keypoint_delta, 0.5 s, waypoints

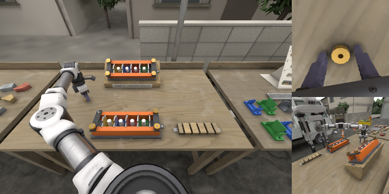R -400 551 543, 0 100 -1, 66 -1 -75, 45. Base. Head 0 45. Camera 572, 0 71 71, 100 0 0

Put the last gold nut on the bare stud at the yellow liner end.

R500508500514499484486499516 B500500500
